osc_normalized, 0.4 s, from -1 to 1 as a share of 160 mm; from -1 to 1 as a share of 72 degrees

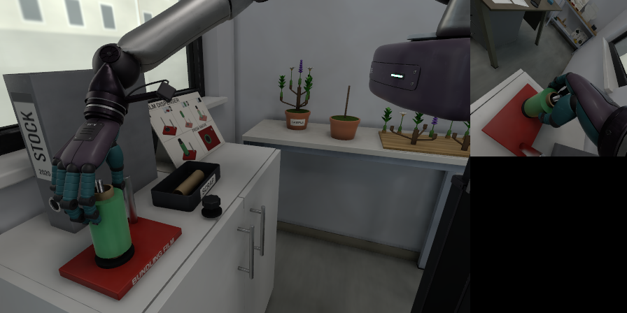R 573 149 121, 0 0 -100, 0 100 0, 50, tips 14 15 124, 21 79 125, 4 80 126, -13 71 122, -27 73 109. Base. Camera 293 467 344, 19 -91 -36, -98 -19 -1

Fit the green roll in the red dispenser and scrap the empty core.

[0.000, 0.000, 0.000, 0.000, 0.000, 0.000, -0.51, 0.005, -0.074, 0.000, 0.001, 0.085, 0.000, -0.001, 0.084, -0.006, 0.000, 0.114, 0.000, 0.000, 0.090, 0.000, 0.000, 0.000, 0.000]
